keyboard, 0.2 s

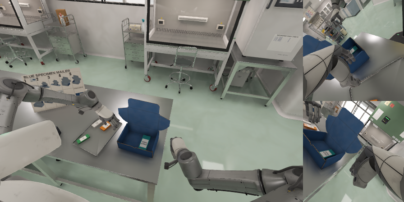R 134 730 422, -2 97 26, -9 -26 96, 0, tips 23 48 87, 19 51 134, 7 47 81, -11 44 72. L -255 766 612, 7 100 6, -91 4 41, 62, tips 12 -12 134, 25 -90 135, 7 -89 135, -11 -90 131. Base. Camera 894, 2 66 75, 100 -3 0

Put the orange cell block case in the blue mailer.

L> a42 w12 e1
